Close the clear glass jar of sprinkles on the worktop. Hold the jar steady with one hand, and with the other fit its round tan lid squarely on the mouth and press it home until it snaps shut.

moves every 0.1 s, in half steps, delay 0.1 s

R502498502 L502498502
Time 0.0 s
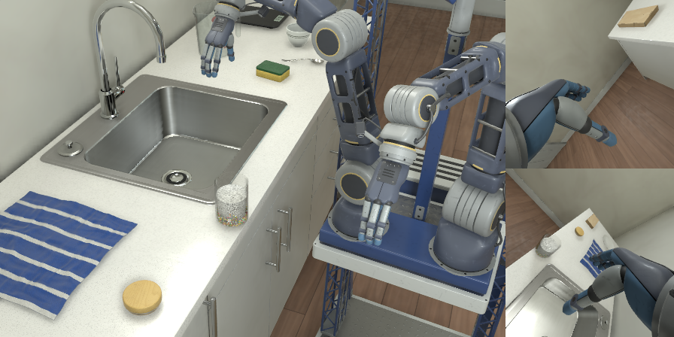C534 R480664607500600500456500410081t513490603i518589604m503590605r489590602e549632580 L555674466500600500544500590081t513510603i518411604m503411605r489410602e632629539

Rt500499500i500502500
Rt500493497i500508496m500505498r500502499
Rt499486492i500515491m500512493r500508496
Rt500483489i500518488m500514491r500515490
Rt498486489i500516488m500513490r500516489
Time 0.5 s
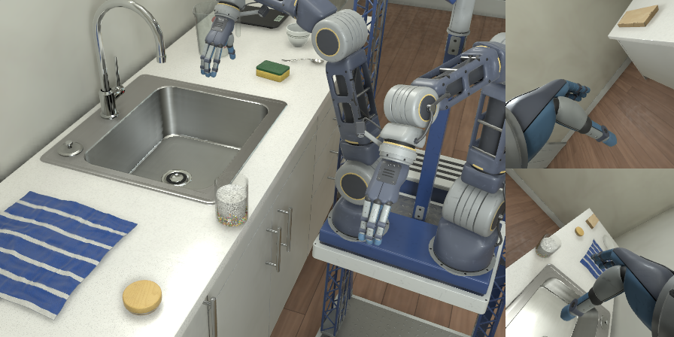C534 R480664607500600500456500410081t512480599i518597601m503597601r489595600e549633580 L555673467500600500544500590081t513510603i518411604m503411605r489410602e632629539

Rt501492492i500508493m500511491
Rt501496495i500505494r500508494
Rt501498498
hold
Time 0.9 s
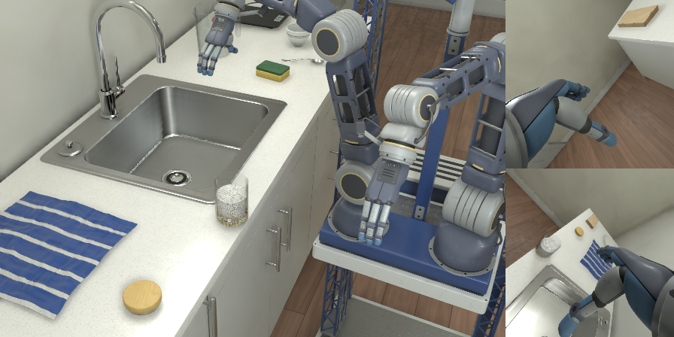C534 R480664607500600500456500410081t513469589i518609591m503610591r489609589e549633580 L555673467500600500544500590081t513510603i518411604m503411605r489410602e632629539

Rr500501499 Lt500501500i500498500
Lt500507497i500492496m500495498r500498499
Lt500514493i500486492m500490494r500492496
Lt499517489i500481487m500483488r500488493
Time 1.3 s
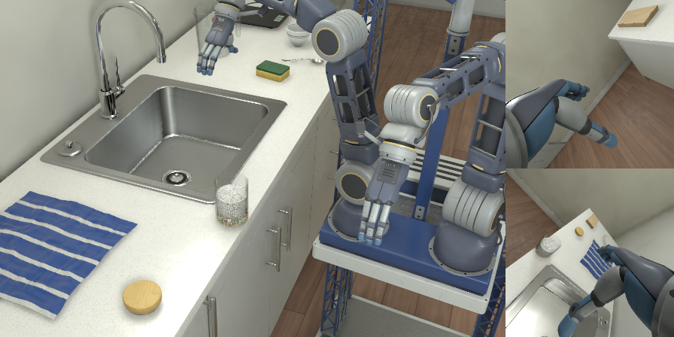C534 R480664607500600500456500410081t513469589i518610590m503611591r489611588e549633580 L555673467500600500544500590081t513514602i518408603m503408604r489409602e632629539

Lt500515488i500485489m500487490r500482488
Lt499509492i500491491m500491493r500487490
Lt501504495m500494495
Lr500497496
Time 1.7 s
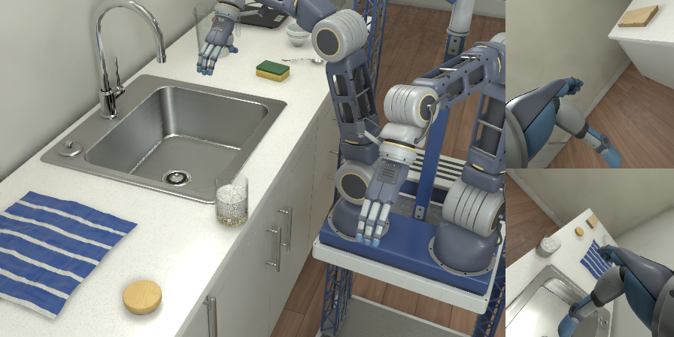C534 R480664607500600500456500410081t513469589i518610590m503611591r489611588e549633580 L555673467500600500544500590081t512531590i518392591m503393593r489391590e632629539

Ri500498502m500499501r500498501 Lt501500500i500501501m500499500r500501500
R498504490t500507507i500488509m500488509r500488509 L496504506502502502500t500496504i500504504m500504504r500505504
R493510474500502500500t500509508i500495503m500497503r500494505 L485510515506506506500r500504504
R486516449500506500500t500509506i500495503m500498501r500495504 L469520525512512508500t500496503i500505504m500505504r500504504
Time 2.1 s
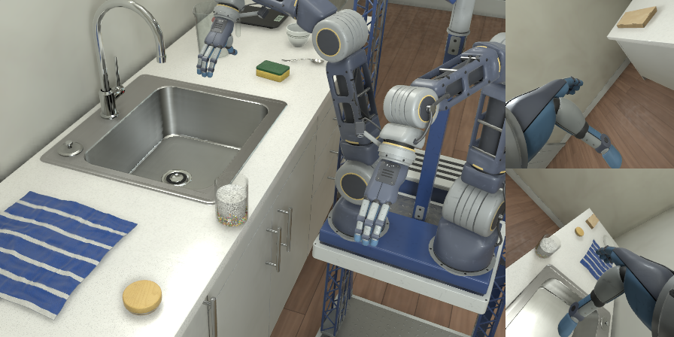C534 R479665605500600500455500410081t513472593i518604595m503605595r489605593e549632580 L554674467499600501545499589081t513529591i518393592m503392594r489393591e632629539

R477526423500508500500t500500499i500495503m500495503r500496503 L455530536518516511500t500497502i500505503m500505503r500504503
R472532409500508500500t500503502i500497503m500495504 L448536542521518513500
R470534405500506500500t500499500i500496503 L444538546521520513500i500501500m500500501
R470534405500508502500t500501501m500498502 L444538546521520513500t500494503i500505503m500502501
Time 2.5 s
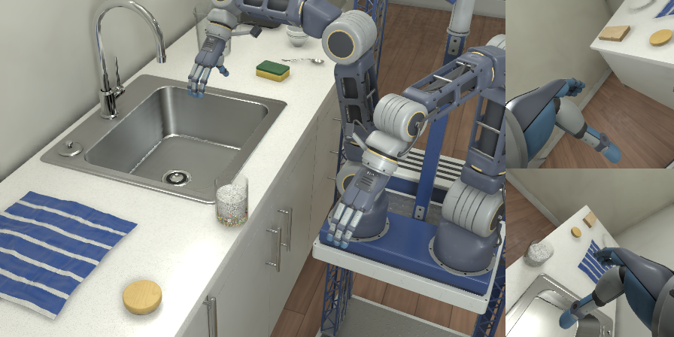C534 R474671587501600500451500413081t513477596i518600598m503601598r489600596e553631574 L543681476492598515557492582081t513526594i518398596m503398597r489397594e630629537

R472536405500508502500t500501501m500498501 L446538546523520515500t500499501i500500501m500500501
R472536407500508500500t500506503i500496502m500497501 L446538546523520515500t500496503i500502501m500503501
R470536407498508500500t501519507i500488504m500493502 L444538548521518513500t500484507i500509503m500507502
R470536405498508502500t500503501i500499500m500499500 L444538548521518513500t500499500i500501500m500501500
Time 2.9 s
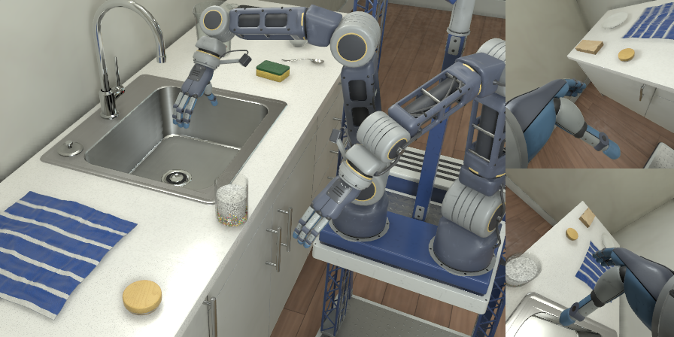C534 R467680566501600500446501416081t513481599i518597600m503598600r489600597e556630569 L530690486486593533569486571081t513522597i518400597m503399598r489397594e625629532

R472536407500508502500t500496498i500504498m500502499 L446538548521520513500t500504498i500496499m500498499
R472538407500506500500m500504499 L448538550523520515500
R472540407500506500500t500495498 L446538550523518515500
R472540407500508500500 L446538550521518513500m500499500
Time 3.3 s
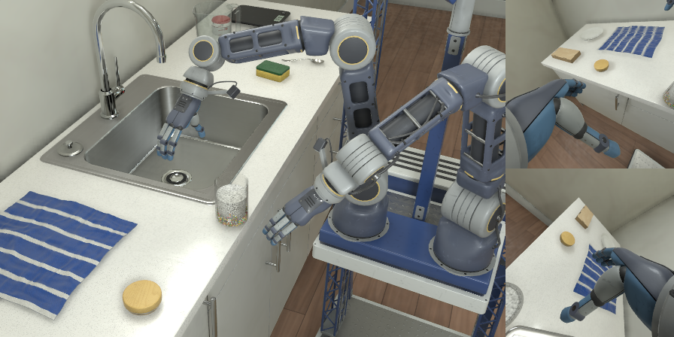C534 R460688545500600500441500419081t513481598i518598599m503599600r489600597e554630566 L518698497483585550580483557081t513522597i518398597m503399598r489397594e617630525

R472540409498508502500 L448538552521520513500
R472542409498508502500 L450538552521520515500
R472542409500508500500 L450540552521518515500
R472544409500508500500 L450540552523518513500
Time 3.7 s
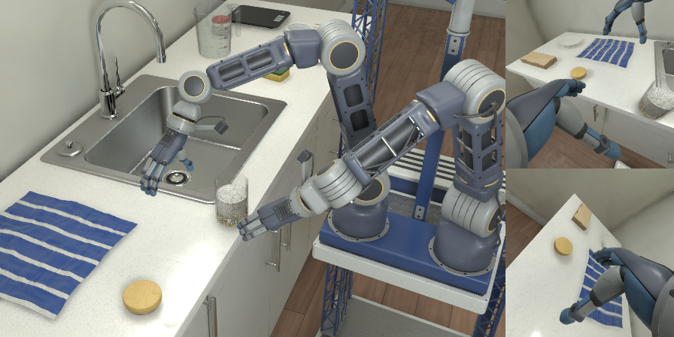C534 R453698524500600500436500423081t513480598i518598599m503599600r489600597e546632563 L506707509483574565589484542081t513523596i518398597m503398598r489397594e607634516

R472546411500508502500e447520478 L450540556523520513500
R472548413500508502500e447522472 L452538558521520513500
R473552415498508500500e448526460 L454538558521518515500
R475558417498506500500 L458540560521518515500
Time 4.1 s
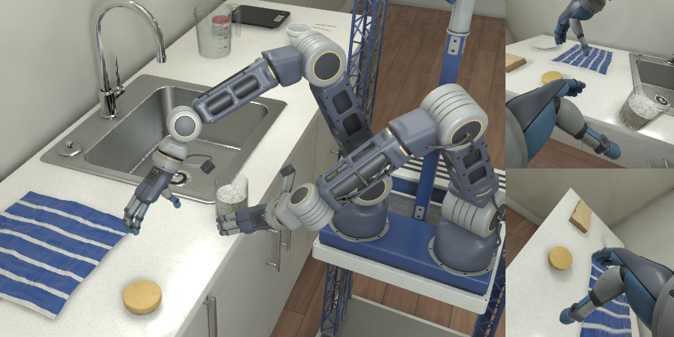C534 R447709504500600500431500427081t513480598i518598599m503599600r489600597e535636557 L495716521487561578596487525081t513523596i518398597m503398598r489397594e595641505

R477562421500506502500 L462540562521518513500
R481562431500508502500 L469536563523520513500
R486564447500508500500 L476532559523518513500
R491552468500508500500 L486524545518516511500
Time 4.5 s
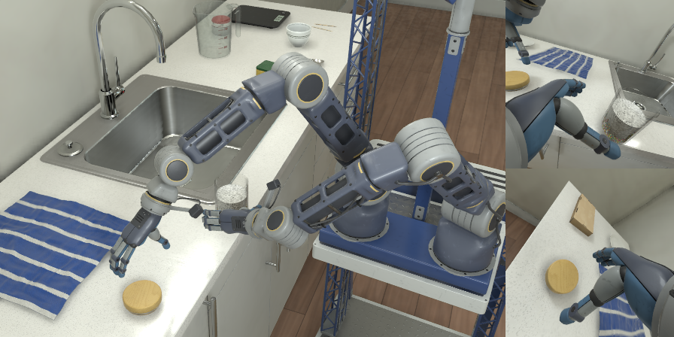C534 R442723488500600500428500431081t513480598i518598599m503599600r489600597e524643546 L487724535494546589599494509081t513523596i518398597m503398598r489397594e582654494

R498534488 L495514530512512510500
R500518498500502502500 L501504518508508506500
L502500508
R502502500 L502500504
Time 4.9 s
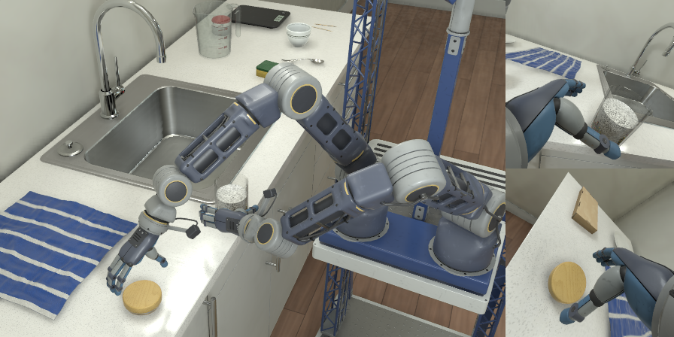C534 R440730484500600500425500433081t513480598i518598599m503599600r489600597e521647541 L485727541499538593600500501081t513523596i518398597m503398598r489397594e576662489

hold
R502498502
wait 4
R504496502
L504496502
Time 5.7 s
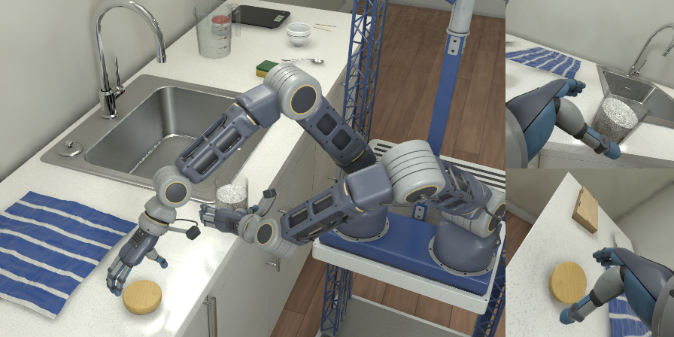C534 R440731484500600500425500433081t513480598i518598599m503599600r489600597e520647541 L485727541499538593600499501081t513523596i518398597m503398598r489397594e576663489

R504496504
hold
hold
R502500500i500501500m500499501r500498501 L502500506t500499500i500502501m500501501r500501501
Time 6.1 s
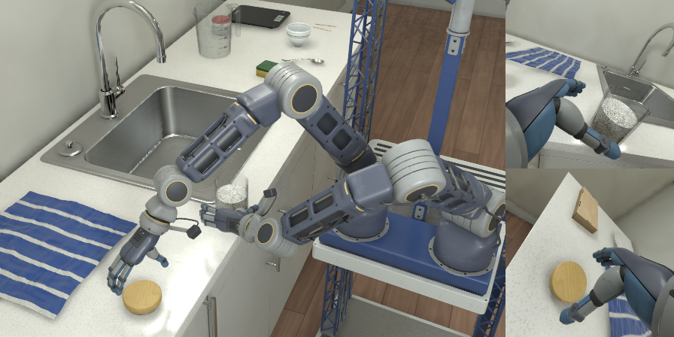C534 R441730485500600500425500433081t513480598i518598599m503599600r489600597e521647541 L486727541499538593600499501081t513523596i518398597m503398598r489397594e576662489

R502516500t500505502i500497502m500495503r500494503 L503510526t500495503i500508504m500505503r500505503
R502532498t500505503i500496503 L504520548i500508504m500505503r500505503
R502544498i500495503m500494503r500495503 L502524562i500506504m500505504r500505503
R502546500i500495503m500495503r500496503 L503526564t500498501i500504502m500504503r500504503
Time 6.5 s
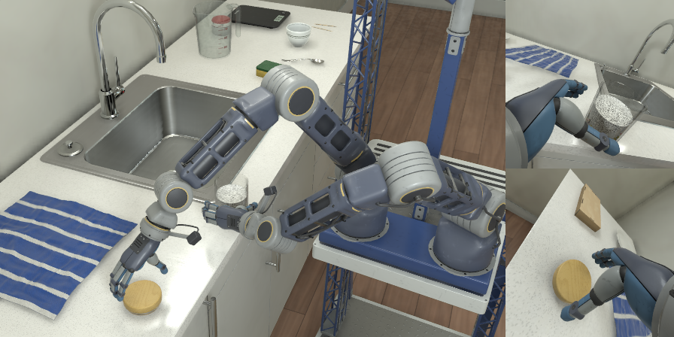C534 R441736484500600500425500433081t513484600i518596601m503595602r489594599e519648541 L486730548499537593600499501081t513519599i518405601m503402600r489402597e575664490

R502536502i500494503m500495502r500496502 L502520552t500498501i500504503m500505503r500504503
R502520502t500505503i500495503m500495502r500495501 L503512534i500506503m500506503r500504503
R502508500i500495502m500495501r500494501 L503504516t500504498m500506502r500505503
Rt500506502i501500500m500496500r500494500 L502500506t500504498i500501501m500505502r500506502
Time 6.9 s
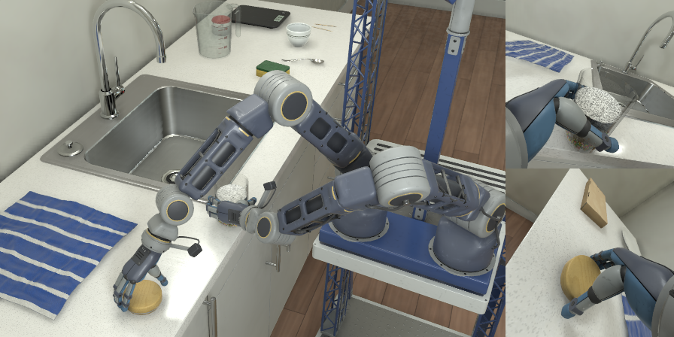C534 R441743484500600500425500433081t513487602i518591604m503589605r490589602e516651540 L486734557499537593600499501081t513517600i518409604m503408604r490406601e571667491

Rt500505502i500501500m500495500r500494500 Lm500505501r500506501
Rt500499500m500495500r500495500 Lm500505500r500505500
Rm500499500r500494500 Lm500504500r500505500
Rt500515503i500490503m500495501r500499500 Lm500504500r500505500
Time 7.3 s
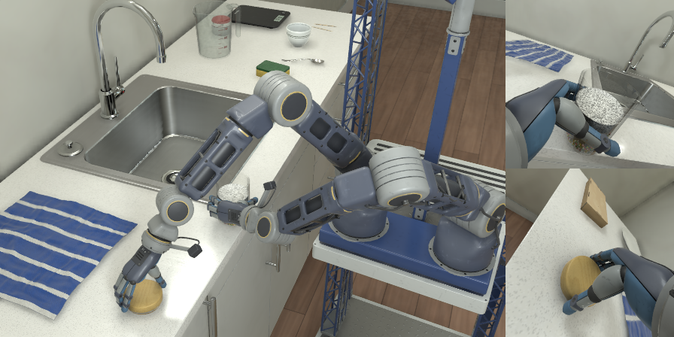C534 R441743484499600500425500433081t513489603i518590604m503585605r490582602e516651540 L486734557499537593600499501081t513521598i518411604m503415605r490414602e570667491

Rt501535503i499480504m500491500 Lt500501499m500505500r500505500
R502498502t502548499i499473504m500486500 Lt500502498r500505500
Rm500485500r500496501 L502498502t500503498m500505500r500505500
Rt501547497i499472502m501480499r500490501 Lt500504498m500505500r500505500
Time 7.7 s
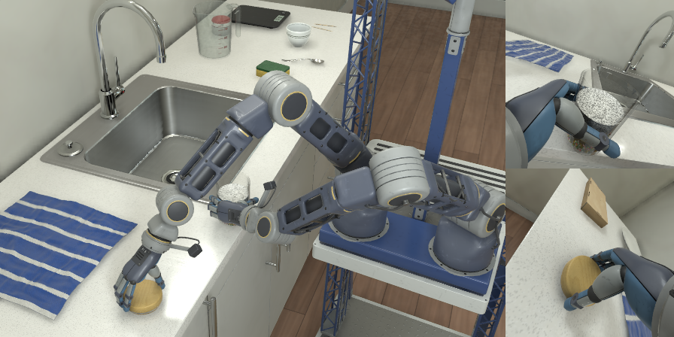C534 R441743484500600500425500433079t513495605i518587605m503585605r489582602e516651540 L486734557499538593600499501081t513523596i518411604m504420605r490420602e571667491

Ri499471502 Lt500496502i500505502m500502500r500502500
Lt501480508i500515504m500505500
Lt502464511i499523504m500509500r500499500
Lt503462510i499523503m500513499r500503501
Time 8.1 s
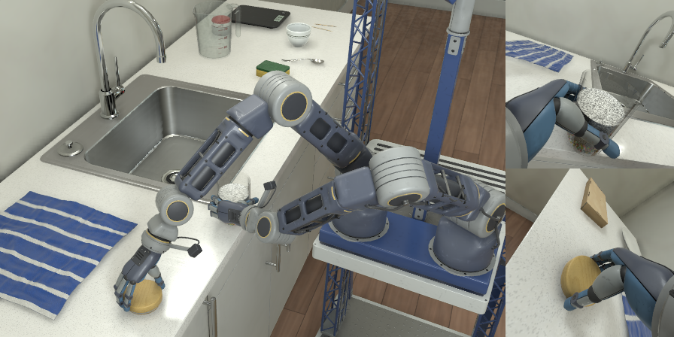C534 R441743484500600500425500433078t513494605i518585605m503585605r489580602e516651540 L486734557499537593600500501081t513520597i517417606m504421605r490421602e571667491

Lt502465508i499523502m500514498r500509501
Li500524502m500515498
Lm500515498r500508500
Lt501469504i500520501
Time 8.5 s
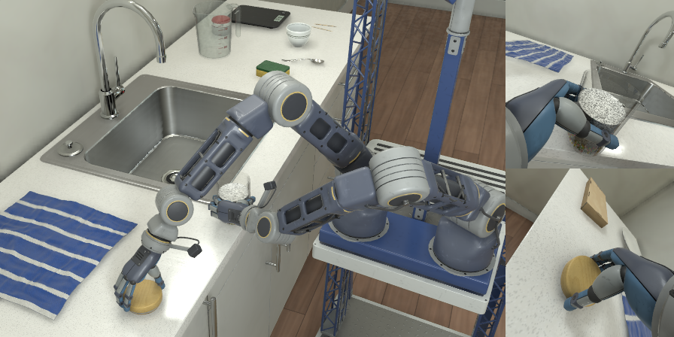C534 R441743484500600500425500433078t513494605i518585605m503584605r489580602e516651540 L486734557499537593600500501080t515514602i517420607m504422605r489423603e571667491

Lt499469504r500505500
R502498502498502500500 Lt498470504r500502500
R502484502498506500500
R504466504500512500500t499547497i499474502r502492500 L502500502t497471503r501504500
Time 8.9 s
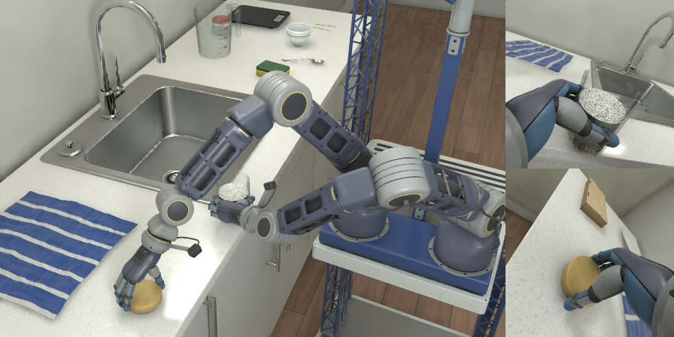C534 R441742484500600500425500434078t513494604i518585605m503584605r489580602e516651540 L486734557499537593600500501078t515513602i517421607m503422605r489423602e571667491

R508438512500520500500
R515416521500526500500 Lt497472503r501506500
R526410537500528500500
R536416553500530500500
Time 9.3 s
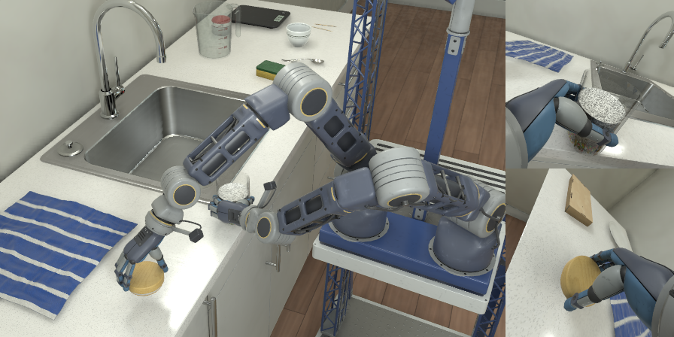C534 R444726489500600500414500449078t513494604i518585605m503584605r489580602e530643537 L486734557499537593600500501078t514512602i518421607m504422605r490422602e570667491

R543428564500530500500 Lt496474503m500516498
R547440572500528500500
R551450578502528500500
R553458582502528500500
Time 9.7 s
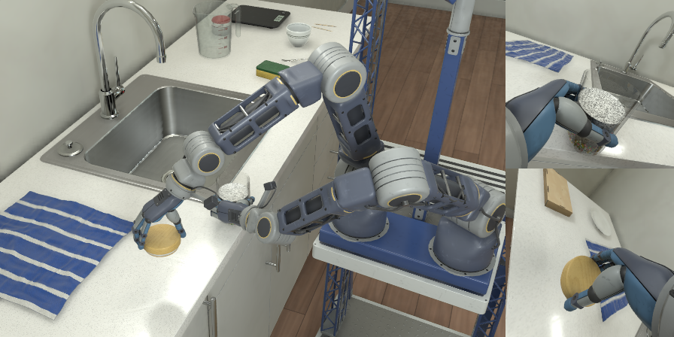C534 R452714502500600500406500467078t513494604i518585605m503584605r490580602e543636541 L486734557499537593600500501078t514512602i518421607m504422605r490422602e570667491

R555466586500528500500 Lt496475503
R558472588500530500500
R557476586500530500500
R555480586500528500500
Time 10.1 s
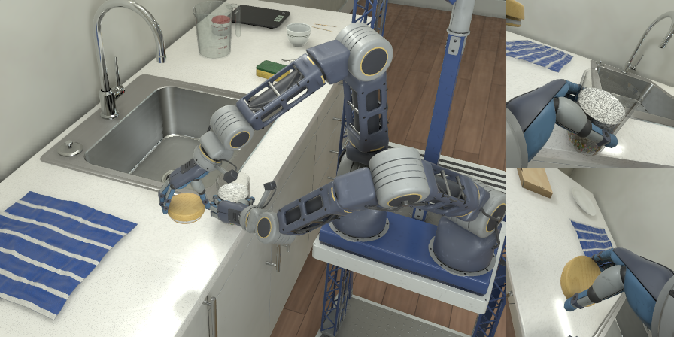C534 R464707520500600500401500489078t513494604i518585605m503584605r490580602e558630553 L486734557499537593600500501078t513512602i518421607m504422606r490422602e570667491

R558484590502528500500 Lt496476503i500520501r500507501
R558488590502530500500
R556492588500530500500 Lt497476503r500508501
R555498584500530498500 Lr500509500
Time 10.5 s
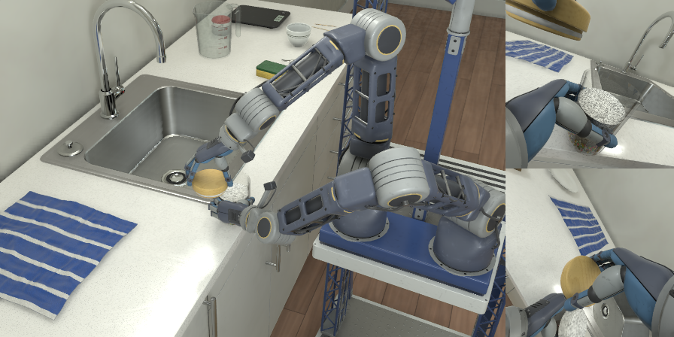C534 R476704539499600500401499511078t513494604i518585605m503584605r490580602e568629574 L486734557499537593600500501078t513512602i518421607m504422606r490422603e570667491

R551504576500528498500
R543508564500526500500
R532516549502522500500
R523522533502518500500
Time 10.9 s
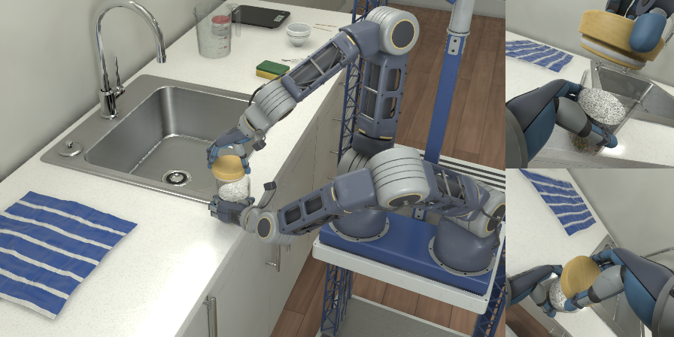C534 R486706555500600500405500531078t513494604i518585605m503584605r490580602e579631586 L486734557499537593600500501078t513512602i518421607m504422606r490422603e570667491

R513520518t500547498i498475502m501480499 Lt498476503i499520501m500516499r500509500
R504514508
R502506502
R502502502
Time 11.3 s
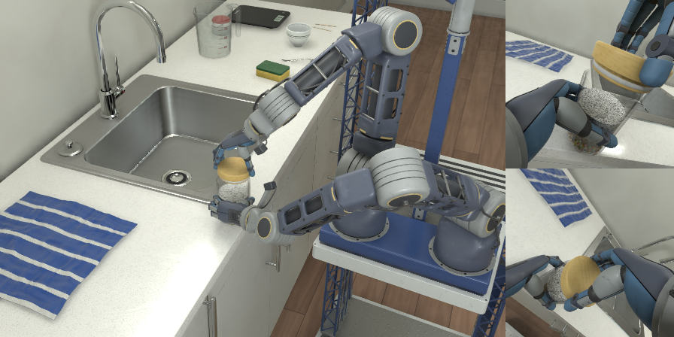C534 R488710558500600500407499536079t512493604i518585605m503584605r490580602e580632585 L486734557499537593600500501078t513512602i518421607m504422606r490423603e570667491

hold
Lt499476503
hold
hold
R498504500500500498500
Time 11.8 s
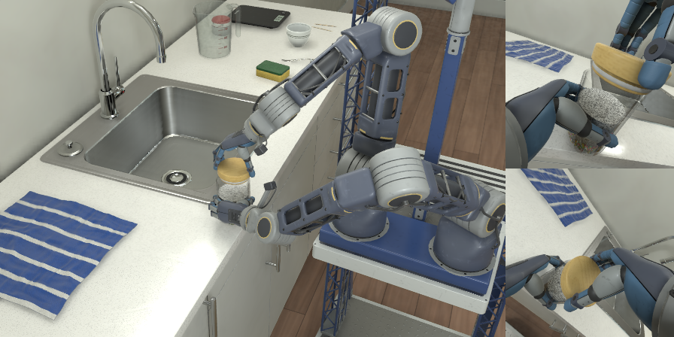C534 R488710558500600501407500536079t512493604i518585605m503584605r490580602e580631585 L486734557499537593600500501078t514512602i518421607m504422606r490423603e570667491

R494508498
R496510498500500498500 L502498502500500500500r500507501
R500510500
R502510502 Lr501508500
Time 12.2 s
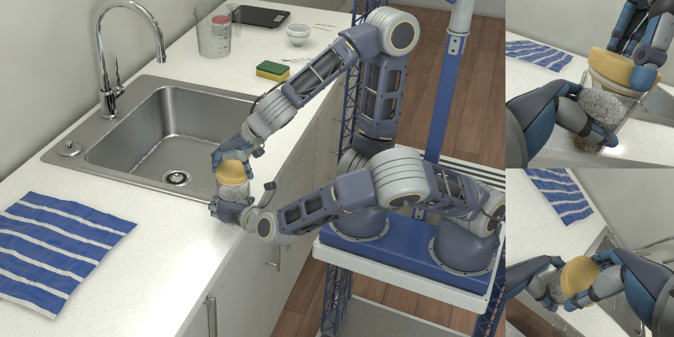C534 R487712557501600501407501536079t512493604i518585605m503584605r490580602e578631583 L486734557499537593600500501078t514512602i518421607m504422606r490423603e570667491

R502510502
R502506502
hold
hold
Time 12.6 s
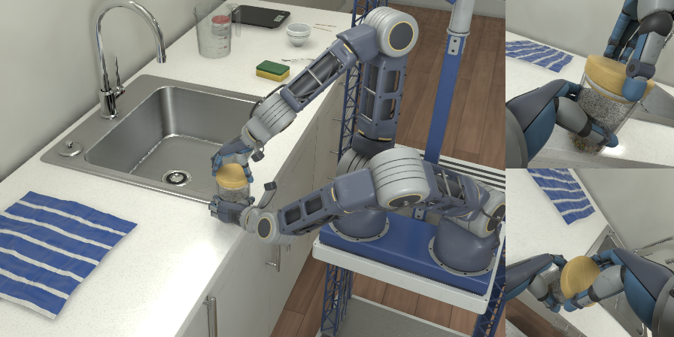C534 R487714557501600501407501536079t512493604i518585605m503584605r490580602e577630582 L486734557499537593600500501078t514512602i518421607m504422606r490423603e570667491

R502504502
R502510502t501547498i497476502r501491501
R502514502
R504518502
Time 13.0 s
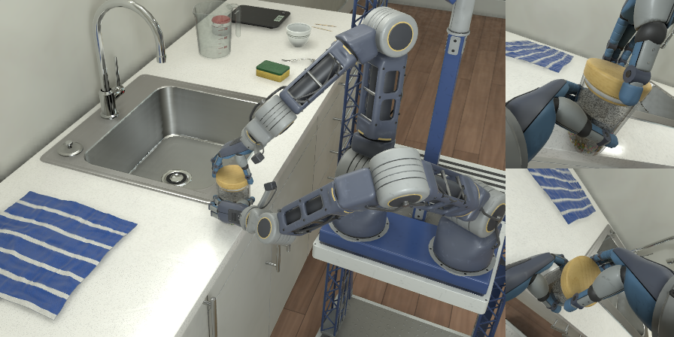C534 R487716557501600501407501536079t512493604i517585605m503584605r489580602e577630581 L486734557499537593600500501078t513512602i518421607m504422606r490423603e570667491

R504524502
R502528502t502549497i500472502m501482499r501494500
R502530502
R504532502
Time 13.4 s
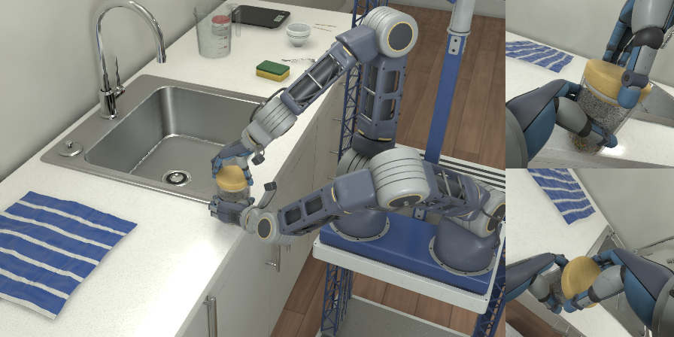C534 R487716557500600501407500536079t512492604i517584605m503583605r489579602e576630580 L486734557499537593600500501078t513512602i518421607m504422606r490422603e570667491

Lt499475504i500519502m499515499
Rr501493500
hold
hold
R504532502
R504534502
hold
R504536502 Lt501475504i499522502m500514499r500507501
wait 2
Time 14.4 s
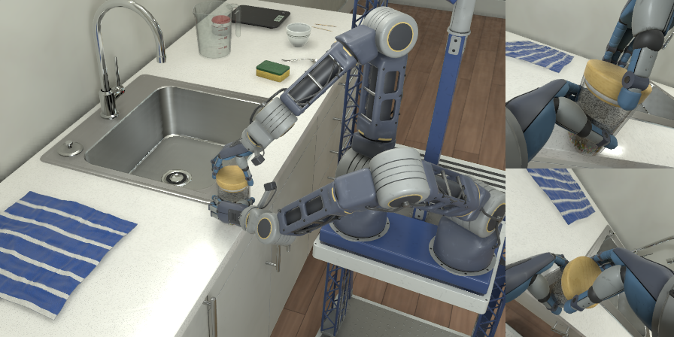C534 R487717557500600500407499536079t511492604i517583606m503582605r489579602e576630580 L486734557498537593600500502080t512513602i518419607m504422607r490423603e570668491

hold
R506522502t501526503i500487502m501492500r501496500 Lt501485504i500511502m500507500r500503500
R506508502t501500500i500499500m500499500r500500501 Lt500501500i501500500m500501500r500500499
R504506502t500497499i500502500m500502500r500502500 Lt500502499i500498500m500498500r500498500
R504504502t500495497i500503499m500503500r500504500 Lt500503498i500496498m500496500r500496500
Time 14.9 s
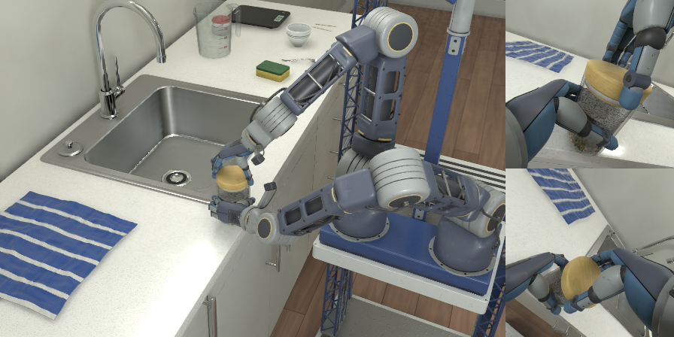C534 R487716557500600501407500536080t512491604i518584605m503584605r489579602e577630580 L486734557498537593600500502081t512515601i518418607m504422607r490422603e570668491

R504502502t500493496i500510495m500515495r500514498 Lt500504497i500488494m500483496r500486498
Rt502487492i500514491m501516494r501517495 L502500502t501509493i500485492m500481493r500481494
Rt497492496i500515491m501511496r501515495 Lt502508493i500488494r500484494
R502498502t500498498i500507494 L500498500t500503497
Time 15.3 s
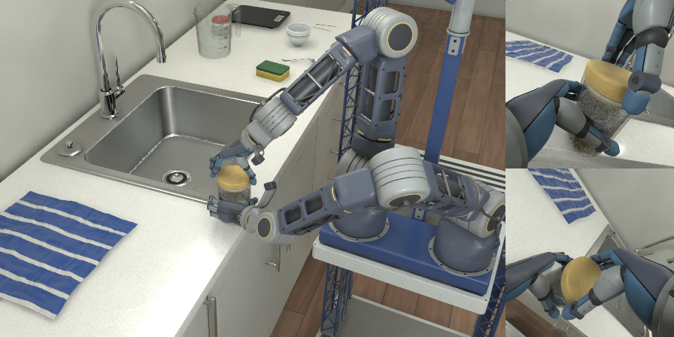C534 R487717557501600501407501536081t512483599i517594602m503596601r489592600e577630580 L486734557499537593600500501081t512522598i518408602m504407604r490409601e571667491

R502490502t500502501i500500499 L502496492
R502478502i500497502 L503490482i500499500
R504458500t502500500 L502482462t500497502
R508440500t501499500 L502474444t500496503
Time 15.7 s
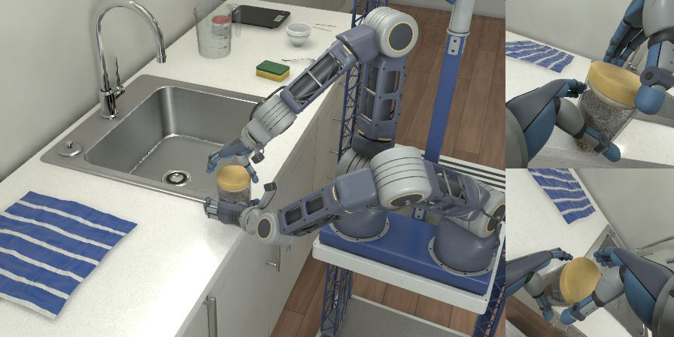C534 R487715557501600501407501536081t512480598i517600597m503600600r489600597e577630581 L486733555499537593600500501081t512525595i518402599m504401600r490401597e571666491

R514426497 L503466428
R520418495 L503460422t500498502
R526426493 L503460428
R528438493e515512531 L504464440
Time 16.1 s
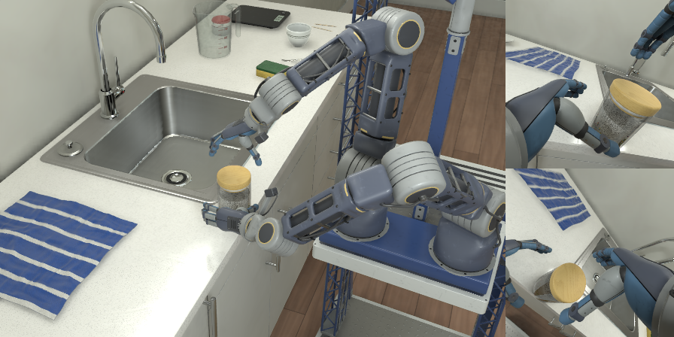C534 R490699556501600501407501536081t513480598i517599599m503600600r489600597e583633589 L486726540499537593600500501081t512521598i518401599m504401600r490401597e577662489

R522458495 L502476458
R514476497 L501484476
R508488500 L502492490
L502496498
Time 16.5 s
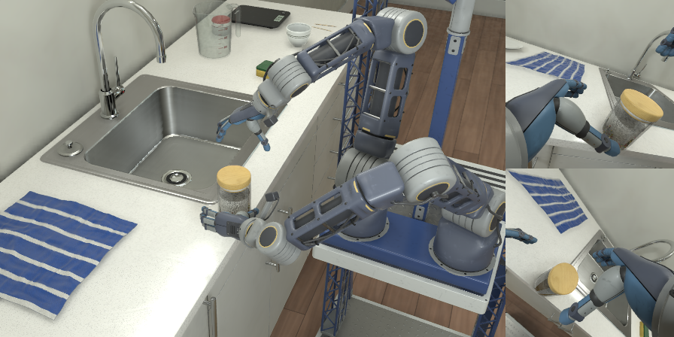C534 R494690555501600501407501536081t513480598i517599599m503600600r489600597e585635594 L486721530499537593600500501081t513520598i518401599m504401600r490401597e580660488

hold
hold
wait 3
L500500504
R500500502
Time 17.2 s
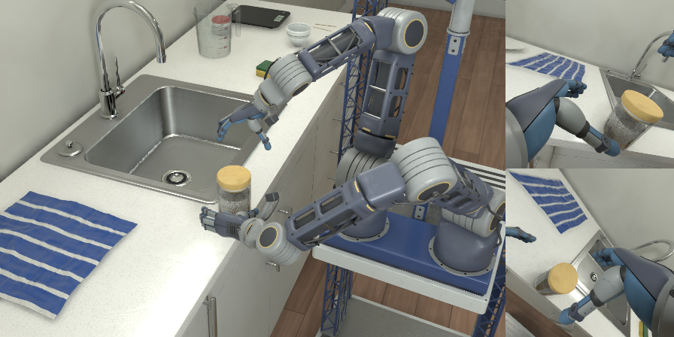C534 R494689555501600501407501536081t513480598i517599599m503600600r489600597e586635594 L486720529499537593600500501081t513520598i518401599m504401600r490401597e580660488

hold
hold
hold
hold
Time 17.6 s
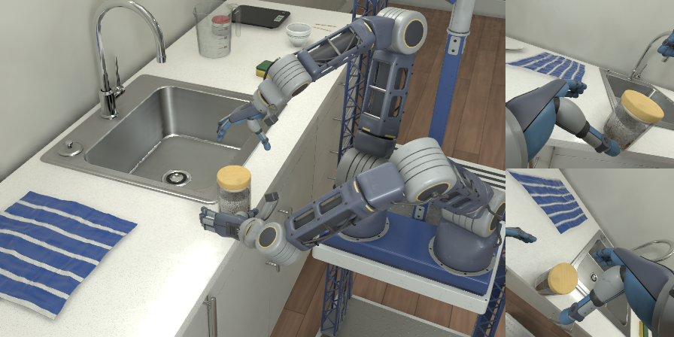C534 R494689555501600501407501536081t513480598i517599599m503600600r489600597e585635593 L486720530499537593600500501081t513520598i518401599m504401600r490401597e580660488

hold
hold
hold
hold
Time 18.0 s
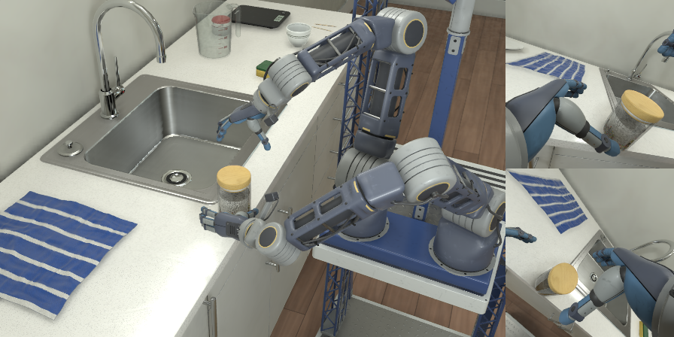C534 R494689555501600501407501536081t513480598i517599599m503600600r489600597e585635593 L486720530499537593600500501081t513520598i518401599m504401600r490401597e580660488

hold
hold
hold
hold
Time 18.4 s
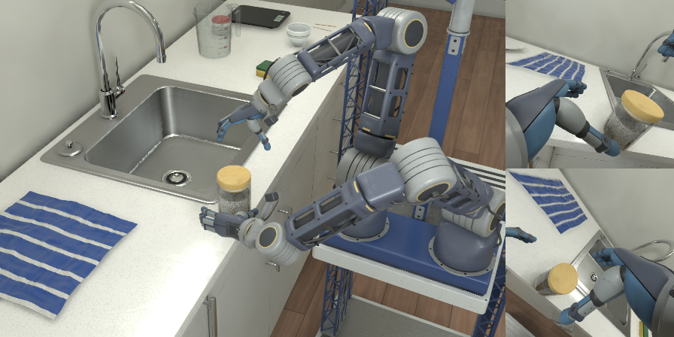C534 R494689555501600501407501536081t513480598i517599599m503600600r489600597e585635593 L486720530499537593600500501081t513520598i518401599m504401600r490401597e580660488

done
